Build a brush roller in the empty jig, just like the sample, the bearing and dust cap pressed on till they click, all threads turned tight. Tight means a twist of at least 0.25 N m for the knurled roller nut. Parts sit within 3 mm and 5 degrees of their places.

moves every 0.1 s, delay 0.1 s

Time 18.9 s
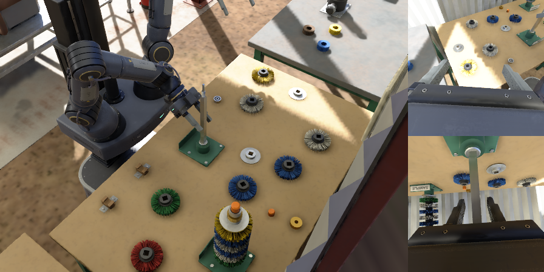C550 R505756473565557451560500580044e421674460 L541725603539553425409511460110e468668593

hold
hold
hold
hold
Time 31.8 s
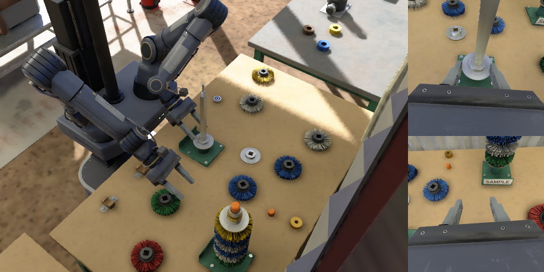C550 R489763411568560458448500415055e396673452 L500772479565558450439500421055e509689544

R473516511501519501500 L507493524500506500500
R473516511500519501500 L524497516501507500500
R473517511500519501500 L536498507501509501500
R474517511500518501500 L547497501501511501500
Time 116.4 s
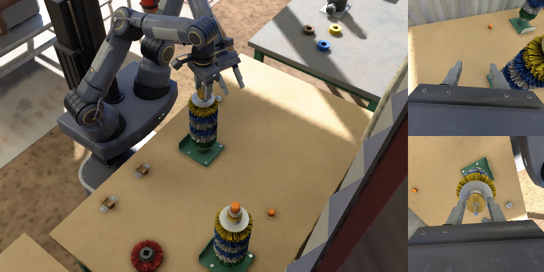C550 R503719474500600500438500578046e442683518 L531738496540562433414500449055e484678607

R499500500500442500500
R499499500500442500500
R498499500500442499500
R498499500500441499500
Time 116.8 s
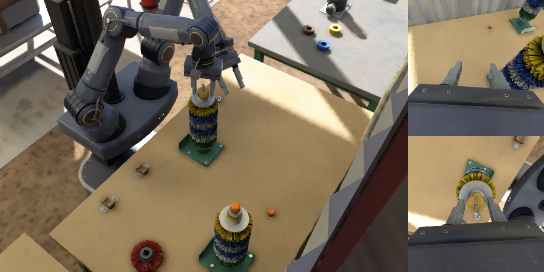C550 R503719475499600500400499507046e437679513 L531738496540562433414500449055e484678607

R498499500500441500500
R499499499500442500500e495495490
R499499499500442500500e498498497
R499500500500442499500e500500500
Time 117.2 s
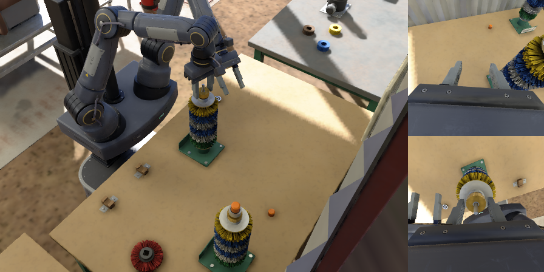C550 R503719475500600500428500431046e433675508 L531738496540562433414500449055e484678607

R499500501500442499500e500500500
R499500500500442500500e500500499
R498499500500443500500e500499499
R498499499500443500500e500500499
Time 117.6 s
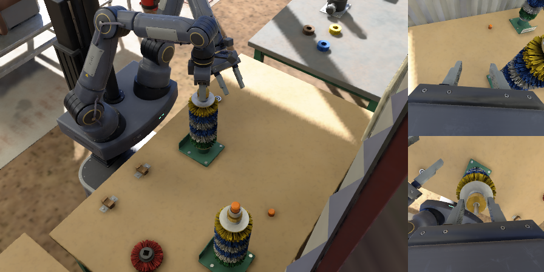C550 R503719475500600500503500400046e433675508 L531738496540562433414500449055e484678607

R499499500500443500500e501501501
R499499500500441500500e502501502
R499499500500441500500e500499499
R498500500500441500500e499500499
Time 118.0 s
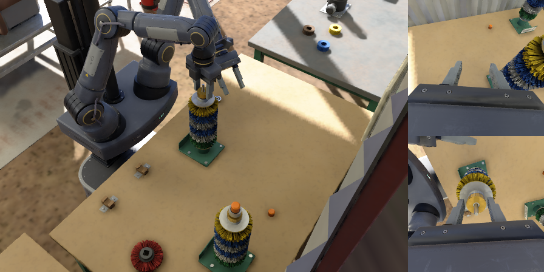C550 R503719475500600500575500434046e433675508 L531738496540562433414500449055e484678606

R498500499500442500500e500501500
R499499499500441500500e499500498
R499499500500441500500
R499499500500444500482
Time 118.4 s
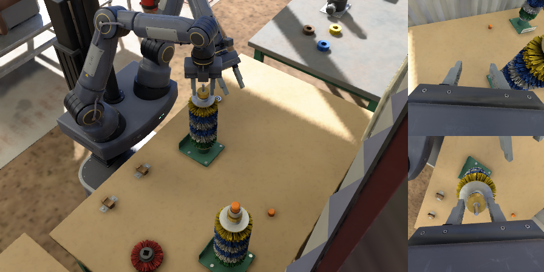C550 R503719475500600500599500511046e433675507 L531738496540562433414500449055e484678607

R498499500500459500500
R498499500500476500500
R499500500500490500500
hold
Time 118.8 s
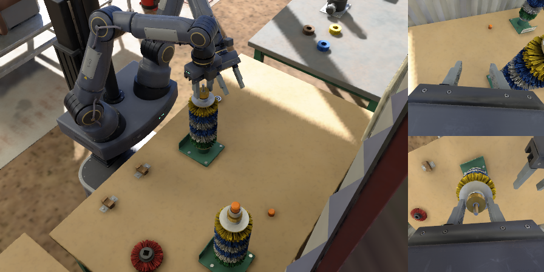C550 R503719475500600500576500565036e430673502 L531738496540562433414500449055e484678607

hold
hold
R499500500500500500490
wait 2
R498500500500506499500e501501505
R498500500500514499500
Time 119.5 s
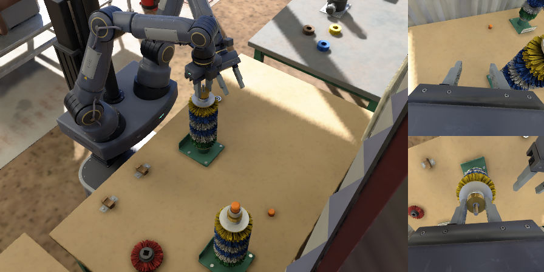C550 R503719475500600500574500568035e431673502 L531738496540562433414500449055e484678607

R499500500500531500500
R499500499500547500500
R499500499500556500500
R498500500500557500500
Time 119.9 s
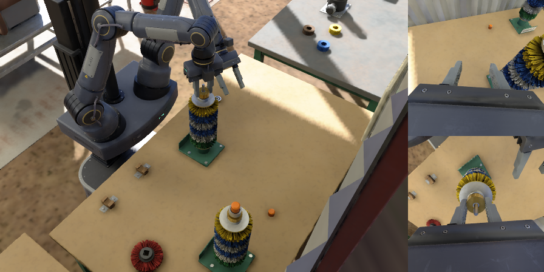C550 R503719475500600500595500532035e432674506 L531738496540562433414500449055e484678607

R499500500500557500500e510510517
R498500500500557500500
R498500500500556500500
R498500500500558500500
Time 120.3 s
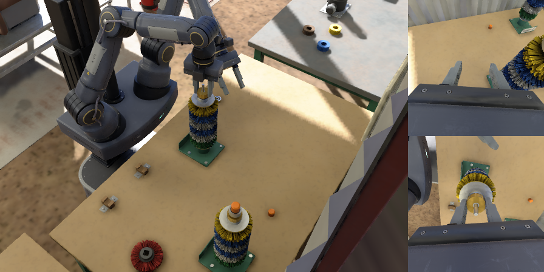C550 R503719475500600500589500454035e436678512 L531738496540562433414500449055e484678606

R498500499500557500500
R498500500500558500500e514514513
R498500500500557500500
R499500500500557500500
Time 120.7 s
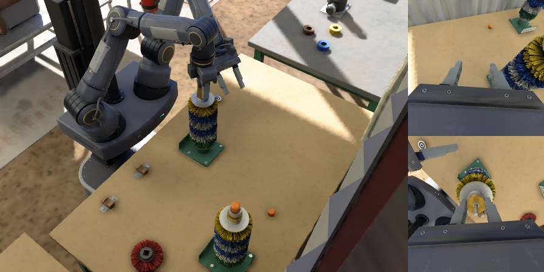C550 R503719475500600500526500403035e441682517 L531738496540562433414500449055e484678606

R499500499500558500500
R498500499500558500500e507506503
R498500500500558500500e502501501
R498500500500558500500e501501501
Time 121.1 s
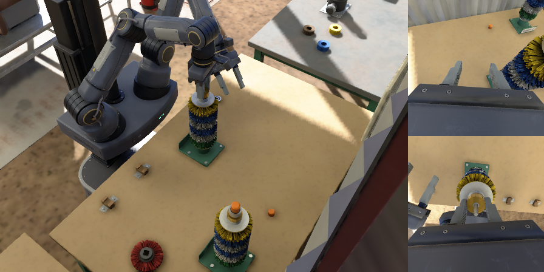C550 R503719475500600500447500415035e445687520 L531738496540562433414500449055e484678607

R499500500500557500500e501500500
R499500500500557500500e501501499
R498500500500557500500e501501499
R498500500500558500500e501501500
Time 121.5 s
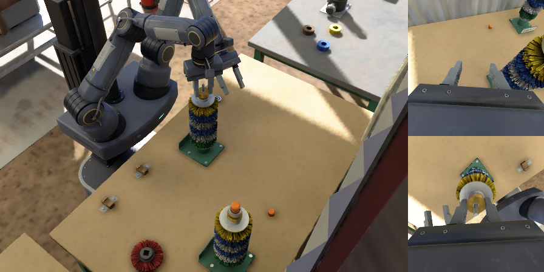C550 R503719475500600500402500480035e445687520 L531738496540562433414500449055e484678606

R498499500501557500500e502501501
R499499500501558500500e501500500
R499499500500557500500e499498498
R499499500500557500500e500500499
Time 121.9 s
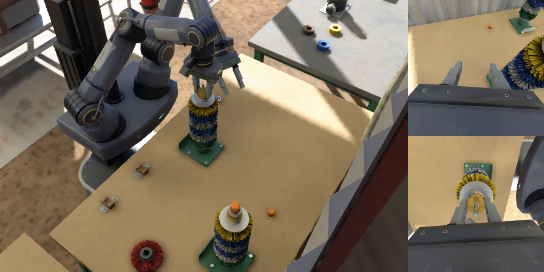C550 R503720474500600500419500559035e445687521 L531738496540562433414500449055e484677606

R498499500501557500500e499499499
R499499500501554500511
R499499500500541500500
R499499500500523500500
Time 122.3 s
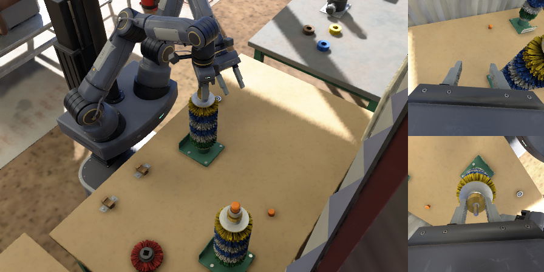C550 R503720474500600500486500599035e445687521 L531738496540562433414500449055e484677606

R498499500500505500500
R498499500500490500500
R499500500500469500500
R499500500501452499500
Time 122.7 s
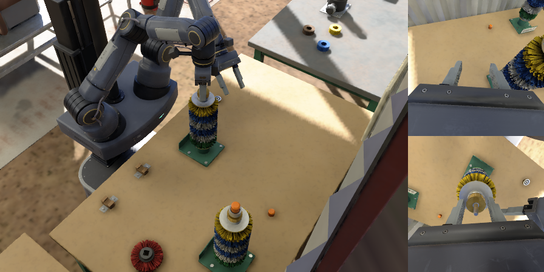C550 R503720475499600500499500600046e446688521 L531738496540562433414500449055e484677606

R498499500501443499500e485485489
R498499500500442500500
R499499499499441500500
R499499499499442500500
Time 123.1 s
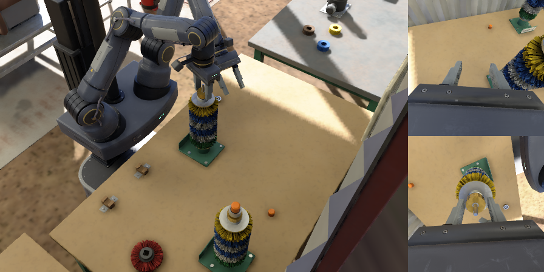C550 R503720475500600501432500573046e441683518 L531738496540562433414500449055e484678607

R498499499500442499500
R498500500500442500500
R499500500500443500500
R499499500500442500500
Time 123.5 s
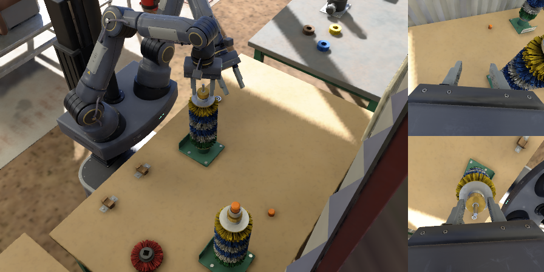C550 R503720475500600500400500499046e437678513 L531738496540562433414500449055e484678607

R499499500500442499500
R498499500500442499500e494494492
R498499499500442500500e500499499
R499500500500442500500e502501502
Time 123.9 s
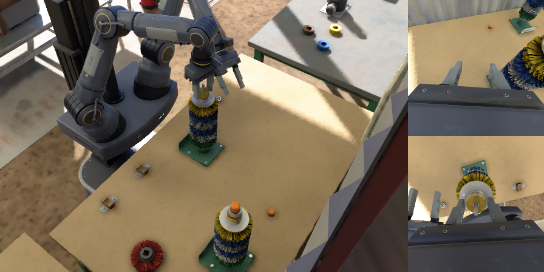C550 R503720475500600500434500425046e433675508 L531738496540562433414500449055e484678607

R499500500500442500500e500500499
R499499500500442500500e499500499
R499499500500442500500e500500500
R499499500500442500500e500500500
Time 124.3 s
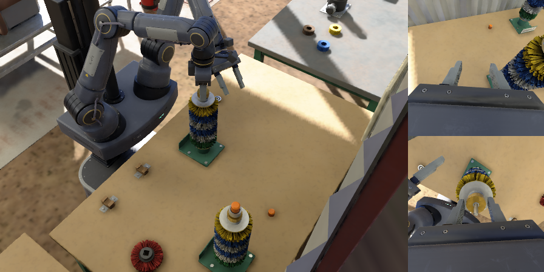C550 R503720475500600500510500400046e433675508 L531738496540562433414500449055e484678607

R498500500500442500500e500500500
R498499499500442500500e501501501
R499499499500442500500e500500499
R499499500500442500500e500499498
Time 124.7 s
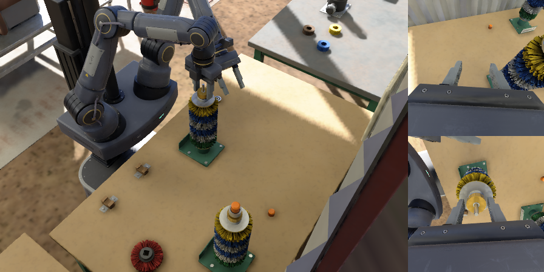C550 R503720475500600500580500440046e433675508 L531738496540562433414500449055e484678606

R499500500501441500500e500500500
R498500500500441500500
R498500500500442500500e495496490
R498499500500445500482
